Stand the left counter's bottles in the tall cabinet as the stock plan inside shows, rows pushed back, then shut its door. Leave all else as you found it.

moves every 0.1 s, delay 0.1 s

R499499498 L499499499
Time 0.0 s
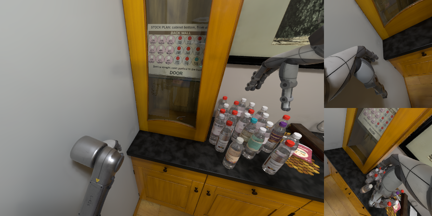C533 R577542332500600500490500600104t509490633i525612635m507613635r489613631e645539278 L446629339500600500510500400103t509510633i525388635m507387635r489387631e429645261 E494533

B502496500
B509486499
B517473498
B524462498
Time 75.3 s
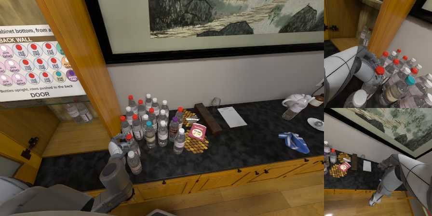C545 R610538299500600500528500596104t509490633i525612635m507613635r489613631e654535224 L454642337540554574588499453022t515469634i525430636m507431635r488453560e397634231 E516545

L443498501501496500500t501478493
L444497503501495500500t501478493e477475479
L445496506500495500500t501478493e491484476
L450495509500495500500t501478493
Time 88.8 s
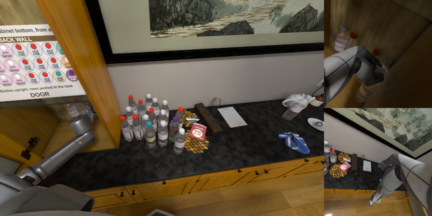C545 R610538299500600500528500596104t509490633i525612635m507613635r489613631e654535223 L406645398554546570580499440022t515470634i526430636m506432635r489454560e374616264 E516545

hold
Lt500500499i500499500m500499500
L500500499i500499500m500499500
Lt499504500i500495500m500496500
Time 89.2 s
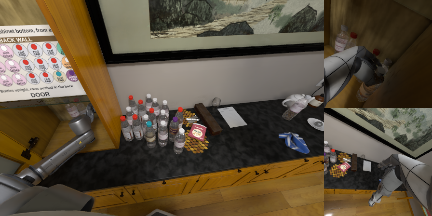C545 R610538299500600500528500596104t509490633i525612635m507613635r489613631e654535224 L406645398554547570580499440026t515472634i526428636m506431635r489454560e374616264 E516545

Lt499507500i500492499m500492500r500502505
Lm500492500r500503507
Lt500502500i500497499r500502508
Lr500501506
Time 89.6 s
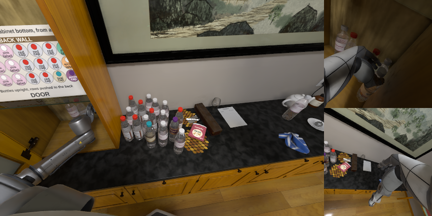C545 R610538299500600500528500596104t509490633i525612635m507613635r489613631e654535224 L406645398554547570580499440039t514478634i526422636m506424635r489456564e374616264 E516545

Lr500500504
hold
hold
L495496488500499500500r500500501
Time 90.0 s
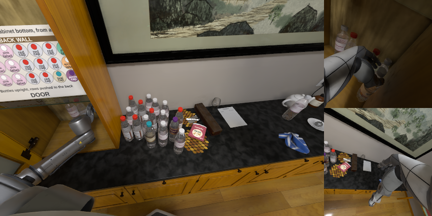C545 R610538299500600500528500596104t509490633i525612635m507613635r489613631e654535224 L406645398554547570580499440039t514477634i526421635m506422635r489457571e374616264 E516545

L492492474500497500500
L495491459500494500500e496500465
L501492449500490500500e502505458
L506493444500488501500e510511454
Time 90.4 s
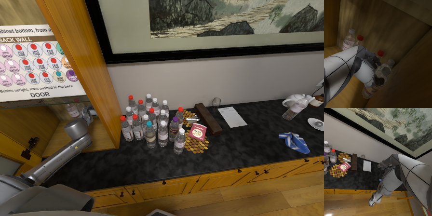C545 R610538299500600500528500596104t509490633i525612635m507613635r489613631e655535223 L404643388550547572582498443039t514477634i526421635m506422635r489457571e373616254 E516545

L510495443501487501500e517515454
L513495444501486500500e524518455
L517495446500485500500e530520459
L523495451500484500500e537523467
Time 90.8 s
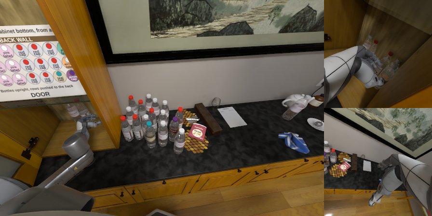C545 R610538299500600500528500596104t509490633i525612635m507613635r489613631e654535224 L406640365535548581592499460039t514477634i526421635m506422635r489457571e379621235 E516545

L529495458500484500500e544527477
L535495469500484500500e552532491
L541495480500484500500e559535505
L545496492500484500500e565535520
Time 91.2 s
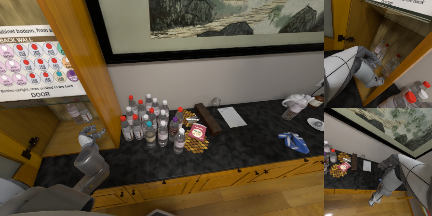C545 R610538299500600500528500596104t509490633i525612635m507613635r489613631e654535224 L417638348515548586599500483039t514477634i526421635m506422635r489457571e397632225 E516545

L548496503500484500500e567532534
L548496516500484500500e557525554
L545495525500484499500e553518563
L535495528500487499500e549510556
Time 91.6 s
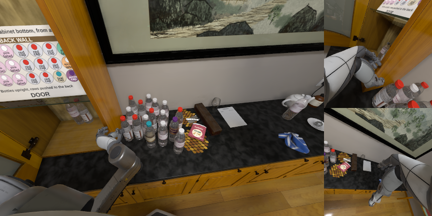C545 R610538299500600500528500596104t509490633i525612635m507613635r489613631e654535224 L435637348493548587600500507039t514477634i526421635m506422635r489457571e422645238 E516545

L525496525500491500500e540504542
L513497514500495500500e522501524
hold
hold
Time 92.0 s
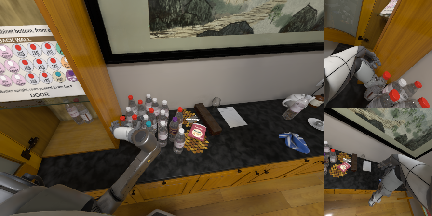C545 R610538299500600500528500596104t509490633i525612635m507613635r489613631e654535223 L446635357480548585597500522039t514477634i526421635m506422635r489457571e438648255 E516545

hold
hold
hold
L499501501
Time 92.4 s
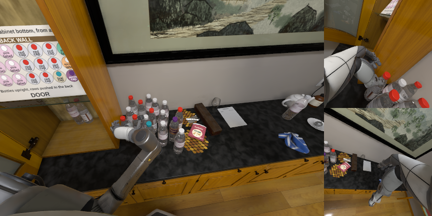C545 R610538299500600500528500596104t509490633i525612635m507613635r489613631e654535224 L447635358481548585598500522039t514477634i526421635m506422635r489457571e438648256 E516545

L498501501
hold
hold
hold
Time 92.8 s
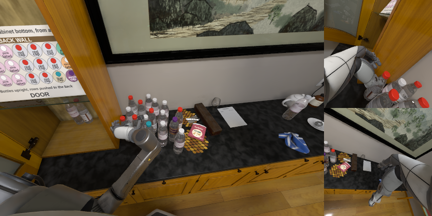C545 R610538299500600500528500596104t509490633i525612635m507613635r489613631e654535224 L446636358481548585598500522039t514477634i526421635m506422635r489457571e438648256 E516545

hold
L495507509
L490515520
L488518526
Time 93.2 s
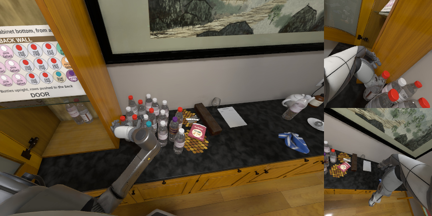C545 R610538299500600500528500596104t509490633i525612635m507613635r489613631e654535224 L445638361481548585598500522039t514477634i526421635m506422635r489457571e438648257 E516545

L488518526t500498500i500501500m500502500
L490514520t500497500
L493509513t501490498i499504499m500505498r500500498
Lt500499500i500502500m501500500r501500500
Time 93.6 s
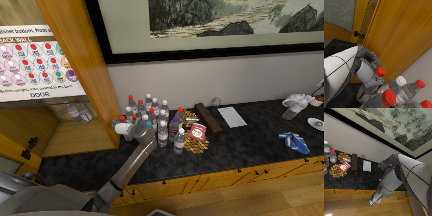C545 R610538299500600500528500596104t509490633i525612635m507613635r489613631e654535223 L441645371480548585597500522036t514475634i526422635m506423635r489457571e436647262 E516545

Lm500499500r500500501
L499500499t499504501i500499501m500500501r500500501
Li500503500m500505500
Li500506500m500508500
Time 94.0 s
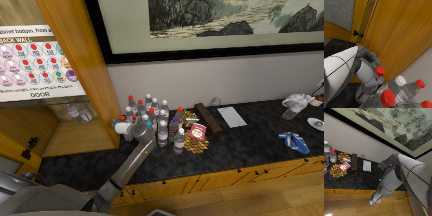C545 R610538299500600500528500596104t509490633i525612635m507613635r489613631e654535224 L441645372481548585598500522034t514474634i526423635m507424635r489457572e436647263 E516545

Li500510500m500505500
Li500504500m500505500
Lt500498500i499500500m501500500
Lt501492499i499501499m500502499r500500499
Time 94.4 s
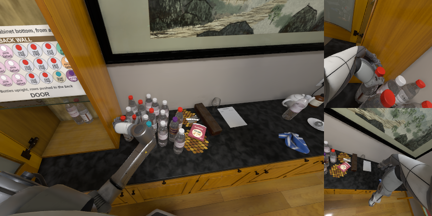C545 R610538299500600500528500596104t509490633i525612635m507613635r489613631e654535224 L441645372481548585598500522028t514475634i526431635m507431635r489457571e436647263 E516545

Lt501483496i499506498m500505497r500500497
Lt502477493i499510497m499510496
Lt501480494i499511497r500500497
Lt501480494i498512497m499511497r500500497
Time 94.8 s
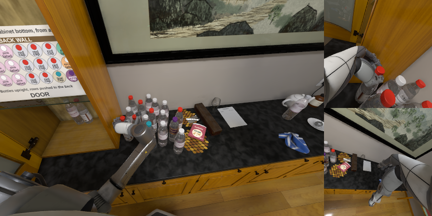C545 R610538299500600500528500596104t509490633i525612635m507613635r489613631e654535224 L441645372481548585598500522023t515470634i525430635m507432634r489457569e436647263 E516545

L499497499t501480494m499511496r500500497
L499494499t501480494r500500497e498499505
L499491499t501479494m500510496r500499497
L499489499t501479493r500499497
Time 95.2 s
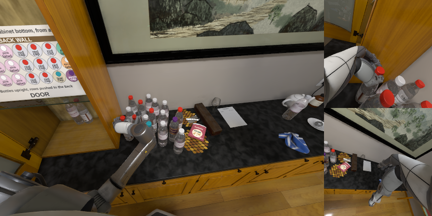C545 R610538299500600500528500596104t509490633i525612635m507613635r489613631e654535223 L441644372481548585598500522022t515470634i525431635m506433635r489456565e436647263 E516545

L498492499t501479493r500499497
L499495498t501479493r500499497
L499497498t501479494
Lt501479494r500499499
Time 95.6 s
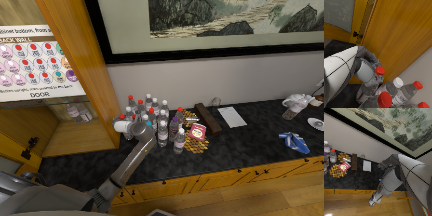C545 R610538299500600500528500596104t509490633i525612635m507613635r489613631e654535223 L441642371481548585598500522022t515470634i525431635m507433635r489455561e436646264 E516545

Lt501479494r500498499
Lt501479494
Lt501479493
L499498498t500479493
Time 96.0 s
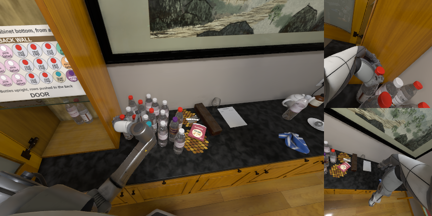C545 R610538299500600500528500596104t509490633i525612635m507613635r489613631e654535223 L441642371481548585598500522022t515471634i525431635m507433635r489453560e436646264 E516545

Lt500479493
Lt500479494
L498498499t500479494
Lt500479494i499511496
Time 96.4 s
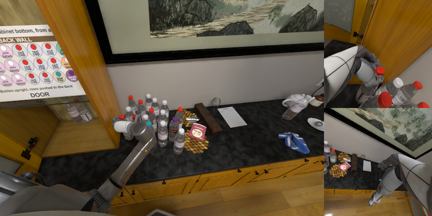C545 R610538299500600500528500596104t509490633i525612635m507613635r489613631e654535223 L441642371481548585598500522022t515471634i525431635m507433635r489453560e436646264 E516545

Lt500479494
Lt500479493
Lt500478494i499510497
Lt500478493m499509496
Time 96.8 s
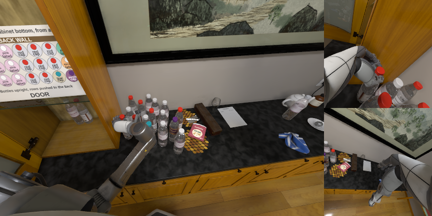C545 R610538299500600500528500596104t509490633i525612635m507613635r489613631e654535223 L441642371481548585598500522022t515471634i525431635m507433635r489453560e436646264 E516545

L500498492t500479494
L501498480t500479494
L499498466500501500500t500479494
L495496455500502500500t500479494e488501462
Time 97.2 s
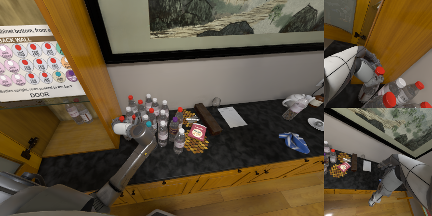C545 R610538299500600500528500596104t509490633i525612635m507613635r489613631e654535223 L441641366481549585598500522022t515471634i525431635m506433635r489453560e436647260 E516545

L488496451500502499500t499479494e480499457
L480496453500503500500t499479494e475496455
L473497462501503500500t499479494e471492458
L468497472501503500500t499478494e468489465
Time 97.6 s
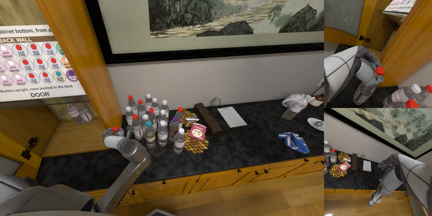C545 R610538299500600500528500596104t509490633i525612635m507613635r489613631e654535224 L436640347485549586598500517023t515471634i525431635m506433634r489453560e428646242 E516545

L464497484500503500500t499478494e466487474
L461497494500504500500t499478494e466487482
L458497505500504500500t499478493e466487492
L457497516500503500500t499478493m500508497e466488503
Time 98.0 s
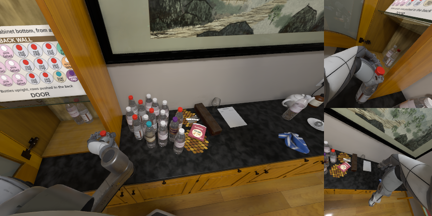C545 R610538299500600500528500596104t509490633i525612635m507613635r489613631e654535224 L421640342490549587599499512022t515471634i525431635m506433634r489453560e413641230 E516545

L458496526500503500500t499478493e468488514
L460496534500504500500t499478493e470489521
L462496539501504500500t498479494e473490526
L463496542501503500500t498479493m500509496e476490529
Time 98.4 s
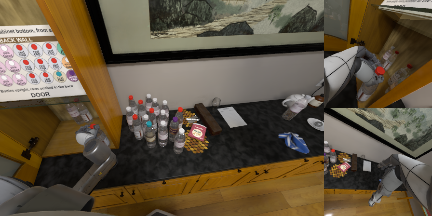C545 R610538299500600500528500596104t509490633i525612635m507613635r489613631e654535224 L404639354495549587600499506022t515471634i525431635m507433635r489453560e400636234 E516545

L465496542500503500500t498479493e478490531
L467496542500504500500t498479493e480489532
L468496543500504500500t498479494e482489533
L468496543500503500500t498479494e485488534
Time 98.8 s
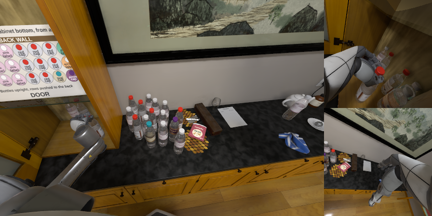C545 R610538299500600500528500596104t509490633i525612635m507613635r489613631e654535223 L390638373501549587600499500022t515471634i525431635m507433635r489453560e390631246 E516545

L470497543500502500500t498479494e489489536
L475498543501502500500t498479494e494491537
L481499539t498479494e498493535
L486499533t498479494e502495532
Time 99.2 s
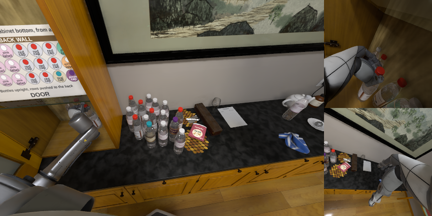C545 R610538299500600500528500596104t509490633i525612635m507613635r489613631e655535223 L378639392504548587600499496022t515471634i525431635m507433635r489453560e385626261 E516545

L491500526t498479494e504497527
L493500521t498479494e505497522
L495500516t498479494e505498518
L496499512t498479494e504498515
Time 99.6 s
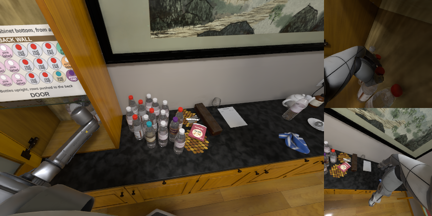C545 R610538299500600500528500596104t509490633i525612635m507613635r489613631e655535223 L374640403504548588600499496022t515471634i525431635m507433635r489453560e386625271 E516545

L497500510t498479494e503499512
L497499508t498479494e503498511
L498500505t498479494e503499508
L500500502t498479494m499508497e502500505
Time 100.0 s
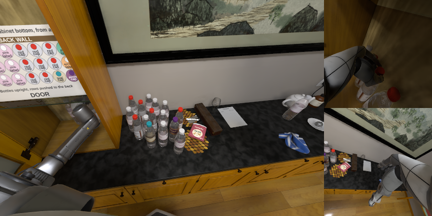C545 R610538299500600500528500596104t509490633i525612635m507613635r489613631e655535223 L372641408504548587600499496022t515471634i525431635m507433635r489453560e387624276 E516545

L500502499t498489497i499505498m500504498
Lt500500499i500500501m500501500
L500500498t500501500i500499500m500499500
hold
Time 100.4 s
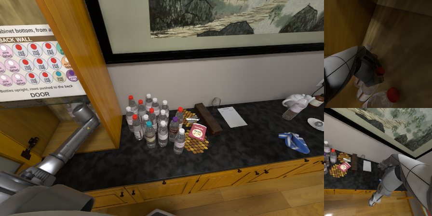C545 R610538299500600500528500596104t509490633i525612635m507613635r489613631e654535223 L372641409504548588600499496025t515472634i525430636m507432635r489453560e387624277 E516545

Lt500500501i500499499m500499499
Lt500501500i500499500m500499500
Lt499504500i500495500m500495500
Lt499506500i500491500m500491501r500502505
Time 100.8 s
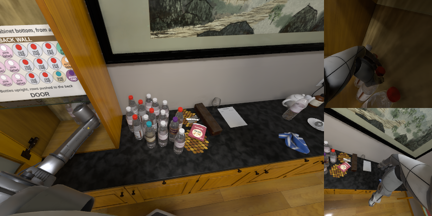C545 R610538299500600500528500596104t509490633i525612635m507613635r489613631e654535223 L372641409504548588600499496028t515474634i525429635m507431634r489453560e387624277 E516545

Lt499504500i500493500
Lt500501500m500495500r500501506
Lm500498500r500501506
Lr500501505
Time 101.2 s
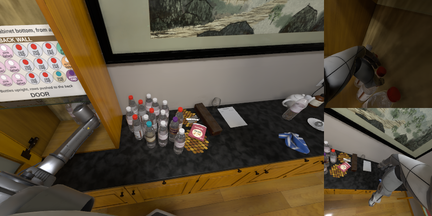C545 R610538299500600500528500596104t509490633i525612635m507613635r489613631e654535223 L372641409504548588600499496040t514478634i525421635m507422635r489455566e387624277 E516545

Lr500502504
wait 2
Lr500500501
hold
L501499498
hold
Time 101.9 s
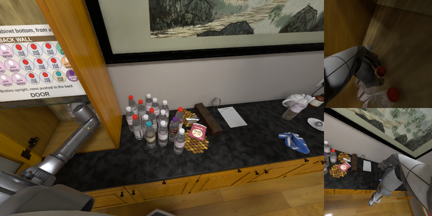C545 R610538299500600500528500596104t509490633i525612635m507613635r489613631e654535223 L372641409504548588600499496040t514478634i525421635m507422635r489457571e387624277 E516545

hold
hold
L502496488
L505493476499501500500
L512492464e492502471
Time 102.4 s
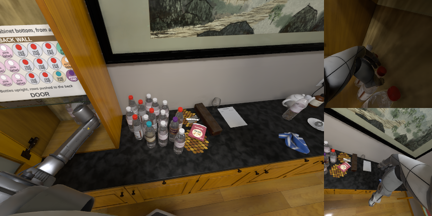C545 R610538299500600500528500596104t509490633i525612635m507613635r489613631e654535223 L373641407504548588600499496040t514478634i525421635m507422635r489457571e387624275 E516545

L519493457499501500500e494503465
L525494453e498506463
L528495454500502500500e501507463
L530497455500502500500e503507464
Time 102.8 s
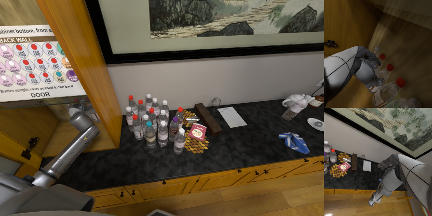C545 R610538299500600500528500596104t509490633i525612635m507613635r489613631e655535224 L380638390505550587600499495040t514478634i525421635m507422635r489457571e384626261 E516545

L530497455499502500500e506506466
L531498455e508506466
L531497456e510506468
L533498456499501500500e512506470
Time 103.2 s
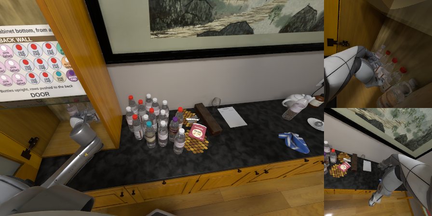C545 R610538299500600500528500596104t509490633i525612635m507613635r489613631e654535224 L393637371507551586600499493040t514478634i525421635m507422635r489457571e386629245 E516545

L535498458e514506471
L536498463e517507476
L537498468500501500500e519509482
L540498475499501501500e523512490
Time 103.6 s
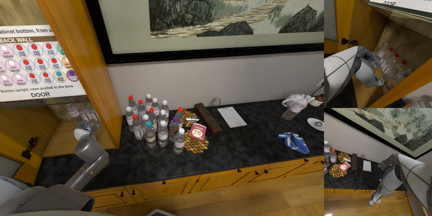C545 R610538299500600500528500596104t509490633i525612635m507613635r489613631e654535224 L408636353507551585600499492040t514478634i525421635m507422635r489457571e392632233 E516545

L543498481499501500500e527515498
L547498490499501500500e532518508
L549498499e535520518
L550498510499502500500e537519528
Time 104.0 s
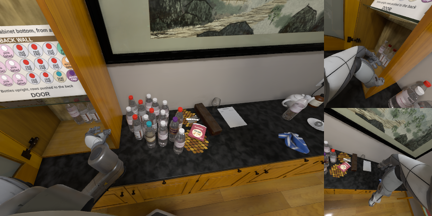C545 R610538299500600500528500596104t509490633i525612635m507613635r489613631e654535224 L426636345507553585600500492039t514477634i525421635m507422635r489457571e404638232 E516545

L548498518e538517535
L546498525499502500500e538514540
L542497527499502500500e535510540
L534497524499502499500e529506533
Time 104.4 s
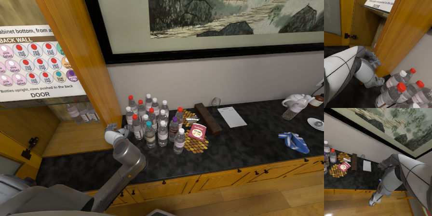C545 R610538299500600500528500596104t509490633i525612635m507613635r489613631e654535224 L447635352508554584599500490039t514477634i525421635m507422635r489457571e420645246 E516545

L525498518500502499500e521503525
L513499509
L503499502500501500500
hold
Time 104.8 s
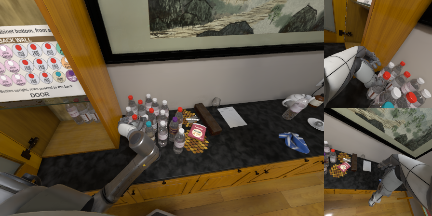C545 R610538299500600500528500596104t509490633i525612635m507613635r489613631e654535223 L459634360510554583599500488039t514477634i525421635m507422635r489457571e429647256 E516545

hold
hold
hold
L498500500
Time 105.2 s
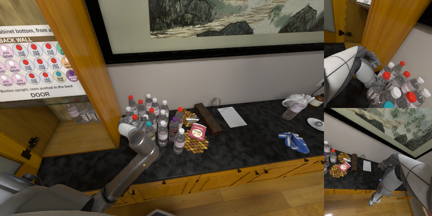C545 R610538299500600500528500596104t509490633i525612635m507613635r489613631e654535224 L459634360510554583599500487039t514477634i525421635m507422635r489457571e429647257 E516545

hold
hold
L498500499
hold
hold
